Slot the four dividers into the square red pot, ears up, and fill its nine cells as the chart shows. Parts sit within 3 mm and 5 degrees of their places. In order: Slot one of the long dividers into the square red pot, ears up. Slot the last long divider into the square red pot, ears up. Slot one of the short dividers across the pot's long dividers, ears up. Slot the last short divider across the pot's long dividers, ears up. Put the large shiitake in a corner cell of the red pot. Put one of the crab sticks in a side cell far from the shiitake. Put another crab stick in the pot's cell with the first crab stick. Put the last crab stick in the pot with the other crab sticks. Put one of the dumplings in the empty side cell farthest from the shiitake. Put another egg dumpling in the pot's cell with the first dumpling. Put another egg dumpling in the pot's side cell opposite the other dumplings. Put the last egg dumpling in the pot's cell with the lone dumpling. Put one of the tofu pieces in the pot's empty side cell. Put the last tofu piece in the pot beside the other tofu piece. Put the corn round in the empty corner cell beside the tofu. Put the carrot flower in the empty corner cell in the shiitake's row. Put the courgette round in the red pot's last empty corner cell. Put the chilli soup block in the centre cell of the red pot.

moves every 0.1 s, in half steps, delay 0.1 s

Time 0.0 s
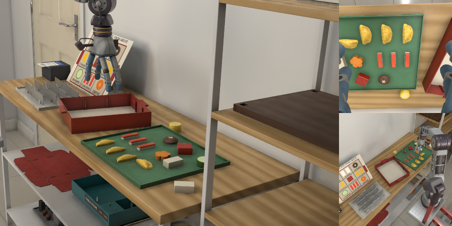C518 R450600638500600500444500583126t518426647i518574647m482574647r482426647e362504649

hold
R498502507500502500500t500504500i500496500m500496500r500504500
R491504515500504500500t500507500i500493500m500493500r500507500
R483506529500508500500t500510500i500491500m500491500r500509500
R477510539500514500500t500510500i500490500m500490500r500510500
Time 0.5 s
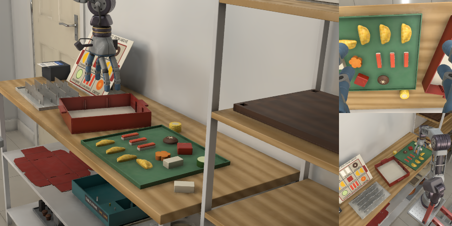C518 R448601641500600500446500584117t518434647i518566647m482566647r482434647e360503650

R466516560500520500500t500508500i500490500m500490500r500510500
R455520580500526500500t500506500i500490500m500490500r500510500
R446522596500530500500t500505500i500489500m500489500r500511500
R445524599500530500500t500506500i500489500m500489500r500511500
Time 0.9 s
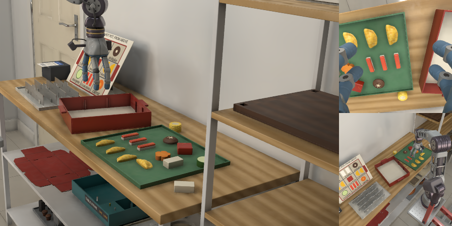C518 R440604656500600500462501592094t518443647i518553647m482553647r482447647e354501654

R443524599502530499500t500507500i500489500m500489500r500511500
R443524597502530499500t500508500i500489500m500489500r500511500
R445524599502532501500t500508500i500489500m500489500r500511500
R445524599501532502500t500508500i500489500m500489500r500511500
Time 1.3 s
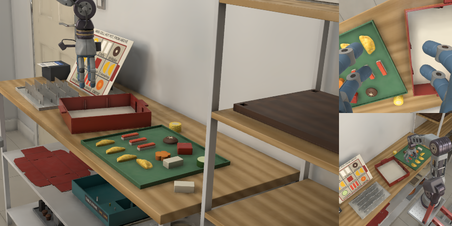C518 R428609676501600500482501598071t518453647i518540647m482540647r482460647e348500658

R443524599501532502500t500508500i500489500m500489500r500511500
R443524597502532499500t500508500i500489500m500489500r500511500
R445524599502532499500t500509500i500488500m500488500r500512500
R445524599502530499500t500510500i500488500m500488500r500512500
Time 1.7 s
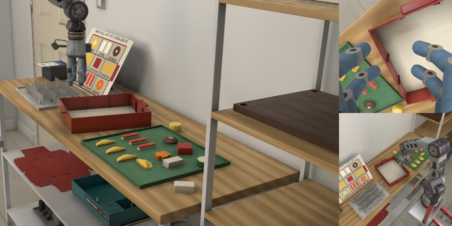C518 R417614696501600499505501600047t518463647i518527647m482527647r482473647e345500662

R445524599502530501500t500511500
R445524597502532501500t500511499i500494499m500494499r500506499
R445526599502532501500t500511499i500495499m500495499r500505499
R445524599502532499500t500508500
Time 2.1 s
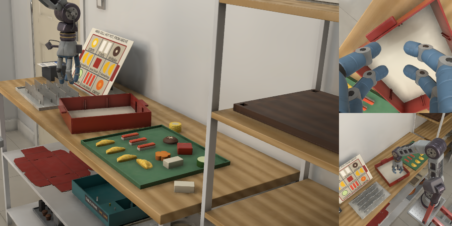C518 R407619713500600499524500597026t518476647i518518647m482518647r482482647e346500666

R445524599502532499500t500507498i500487496m500487496r500513496
R446524601501532502500t500500501i500499500m500499500r500501500
R446526601501530502500t500502500
R446524601502530501500t500506498i500494498m500494498r500506498
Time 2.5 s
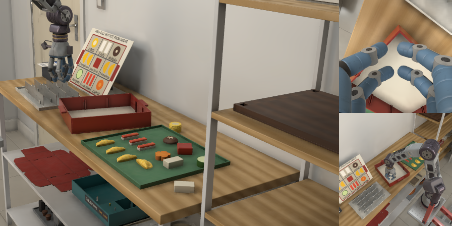C518 R394624736500600499547501588015t518482647i518513646m482513646r482487646e348503679

R445524599502532499500t500517493i500479490m500479490r500521490
R445524599502532499500t500500501i500503501m500503501r500497501
R445526599502532499500i500511504
R445524599502532501500m500509503r500491503
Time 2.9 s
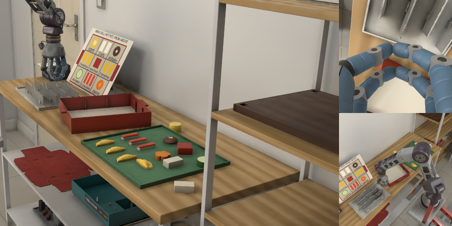C518 R383629756501600499565500576007t518487646i518510645m482511645r482489645e348507691

R446524601502532501500
R445524599502530501500
R449522592502528499500
R458520577500524500500
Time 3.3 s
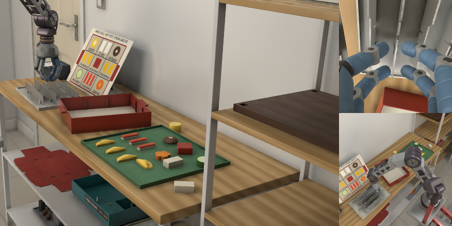C518 R372634776500600500580500561015t518485647i518515646m482515646r482485646e346514705

R469514556500518500500
R482510534502510501500
R489504519502506501500
R492504517502506499500
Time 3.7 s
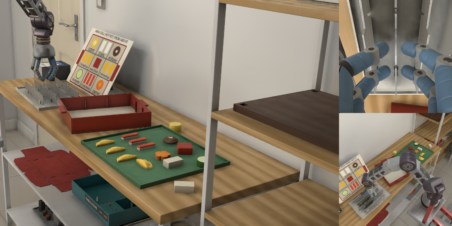C518 R368636784500600500585500553015t518485647i518515646m482515646r482485646e345517711

R493502512500504500500
hold
hold
R500502500
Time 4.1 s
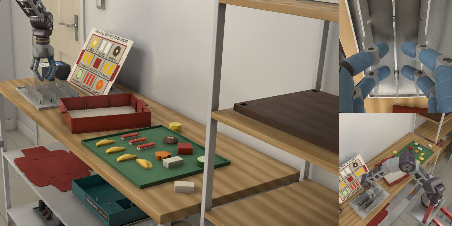C518 R367636786500600500586500551015t518485647i518515646m482515646r482485646e345518713

R500516500
R500530500
R498540501
R498540499
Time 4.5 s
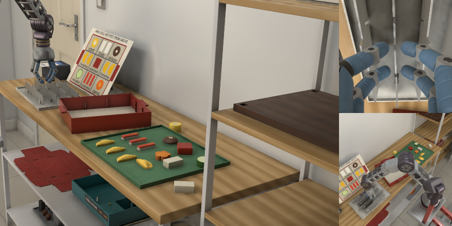C518 R366641786500600500586500551015t518485647i518515646m482515646r482485646e346520715

R499538498
R499532498
R500520500
hold
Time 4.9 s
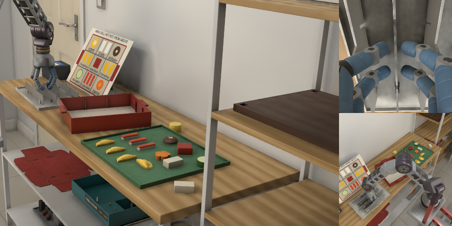C518 R366648786500600500586500551015t518485647i518515646m482515646r482485646e347522717

hold
Rt500502500i500499500m500499500r500501500
Rt500505500i500495500m500496500r500504500
R502500501t500505500
Rt500505500i500495500m500496500r500504500
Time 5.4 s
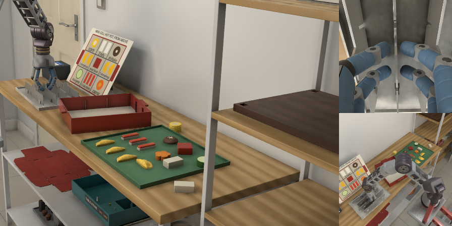C518 R366648786500600500586500551007t518489647i518512647m482512646r482488646e347522718

Rt500505500i500495500m500496500r500504500
Rt500505500i500495500m500496500r500504500
Rt500502500i500495500m500495500r500504500
Rt500500499i500500499m500499500r500505500
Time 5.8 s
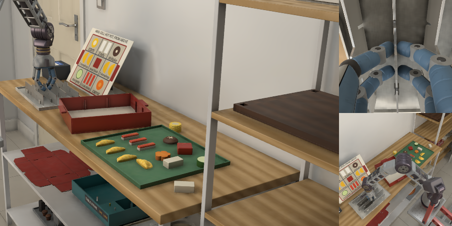C518 R367648786500600500586500552000t518492647i518509647m482509647r482491646e347522718

Rt500507497i500491496m500492497r500507497
Rt500520490i500475486m500476487r500523487
R500496500t500529482i500461473m500462473r500536474
R500480500t500531479i500458467m500459468r500539469
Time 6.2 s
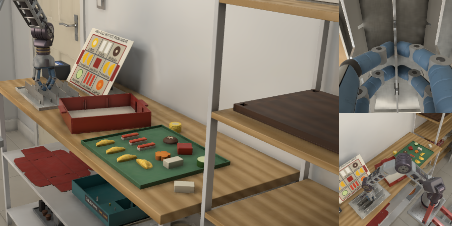C518 R367648786500600500586500552000t518494646i518507646m482507646r482494646e347522718

R500456500i500459468m500460469r500538470
R500430500r500538471
R503414497500498500500m500461470
R520426482500488500500
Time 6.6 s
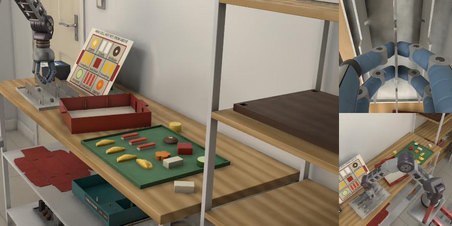C518 R367638786500600500586500552000t518495646i518507646m482507646r482494645e346519714

R541454467501476502500
R558480452501468502500
R566494444501462502500
R569498441500460500500
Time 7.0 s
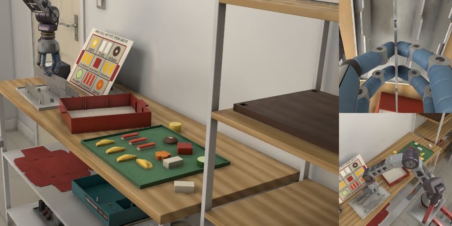C518 R375630778499600501576500565000t518495646i518507646m482507646r482494645e347514706

R571502440500460500500
R570498443500460500500
R571500440500458500500
R569500441500458500500
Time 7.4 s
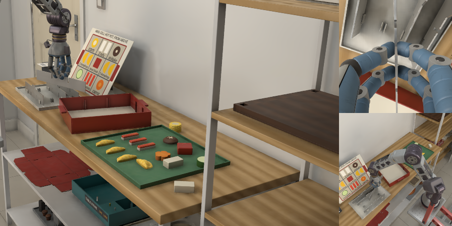C518 R391630765498600501551500586000t518495646i518507646m482507646r482494645e354512698

R569500441500460500500
R569500441500460500500
R571498440500460500500
R571500440498460501500
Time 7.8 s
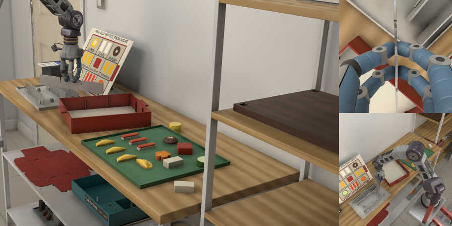C518 R404630754498600501528500596000t518495646i518507646m482507646r482494645e358511694

R570500443500460500500
R570500443500458500500
R569498441500458500500
R569500441498460501500
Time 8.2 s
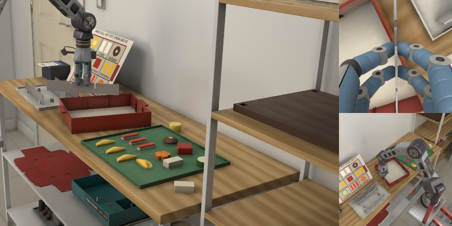C518 R420630741497600500496500600000t518495646i518507646m482507646r482494645e366512689

R569500441501460502500
R565500446501464502500
R554498453500468500500
R538500470499478498500
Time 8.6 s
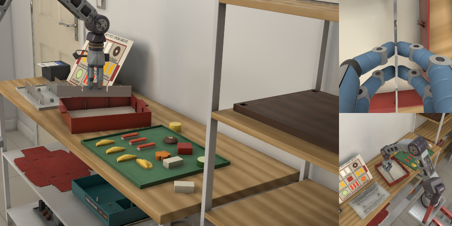C518 R431630731496600500474499596000t518495646i518507646m482507646r482494645e371513686

R524500481499486498500
hold
hold
hold
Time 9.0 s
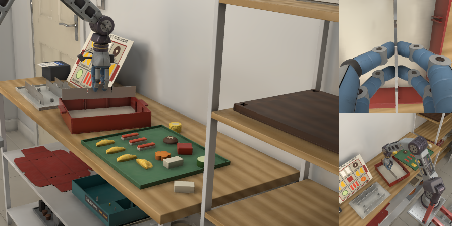C518 R436630727497600499465499594000t518495646i518507646m482507646r482494645e373514684

R500498500
hold
R502502501501500502500
R507508502503498503500t500529481
R509516504503496503500
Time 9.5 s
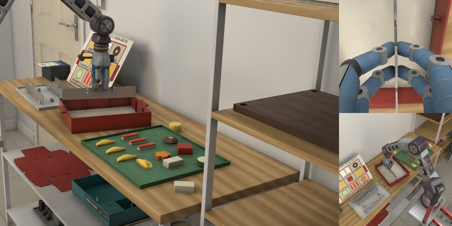C518 R436631728496600499465499594000t518495646i518507646m482507646r482494645e374514684

R507518504
R505520503
R502520501
R500520500501500498500
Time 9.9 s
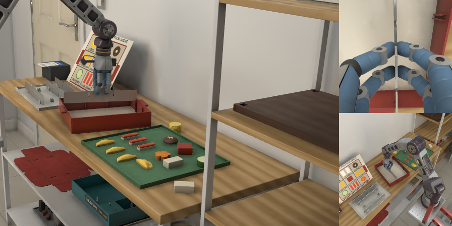C518 R437635728495600500464498593000t518495646i518507646m482507646r482494645e377516686

R498520499
R498514499501500498500
hold
R500500500
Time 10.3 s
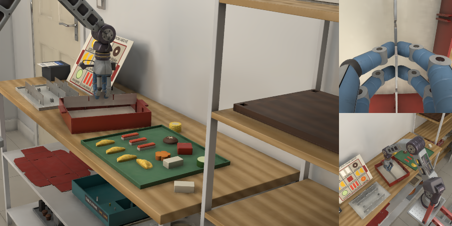C518 R437638728496600501464497593000t518495646i518507646m482506646r482494645e378517686

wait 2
R500510500501500498500
R499522498
R498534499
R498536501
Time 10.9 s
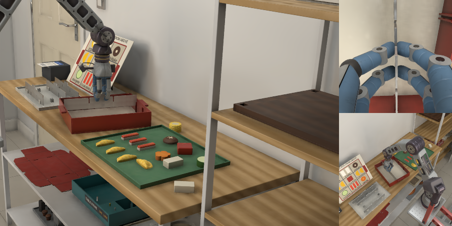C518 R437642728497600502464497593000t518495646i518507646m482507646r482494645e379518687

R500534500
R500528500
R500516500
hold
